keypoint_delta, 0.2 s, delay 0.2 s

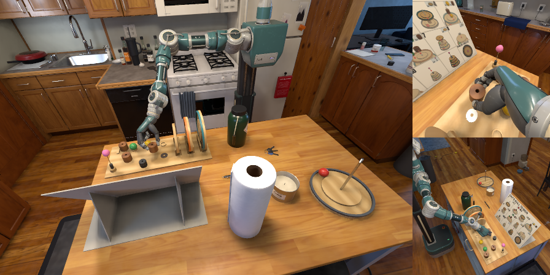R -279 577 649, 26 84 -47, -87 0 -49, 34, tips 15 17 124, 23 67 125, 6 65 126, -10 43 56, -22 42 51. Base. Camera 667, -2 64 77, 100 4 0

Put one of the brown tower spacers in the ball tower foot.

R571438467493499501521499510t502524495i499488497m500489496r500500500l500500500 B500500500
